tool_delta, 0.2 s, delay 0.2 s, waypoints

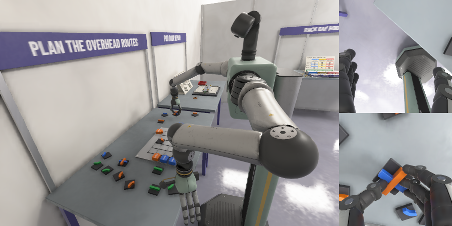R 30 661 1475, 5 100 1, 100 -5 1, 18, tips 0 -22 144, 23 21 146, 0 13 146, -23 20 146. L 31 587 441, 2 100 -5, -21 5 98, 126, tips 0 76 145, 23 -74 147, 0 -74 147, -23 -74 147. Base. Camera 1550, -2 41 91, 100 6 0

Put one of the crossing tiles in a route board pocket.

R390469488500500500486t500521491i500488496m500488495r500487496 L501499501500500500500
